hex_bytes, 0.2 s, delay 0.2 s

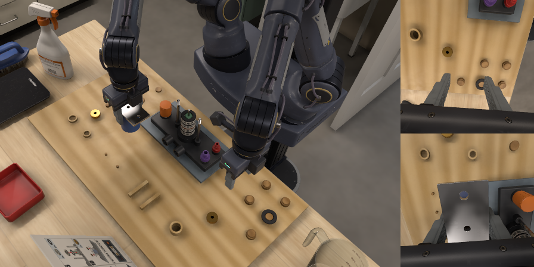R -137 873 693, 1 100 0, 73 -1 69, 54. L 145 827 482, 0 100 0, 73 0 68, 53. Base. Camera 1014, 5 81 59, 100 -6 0

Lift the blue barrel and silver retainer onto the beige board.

8117EF91F8008008009A5800800800800800800850800800800
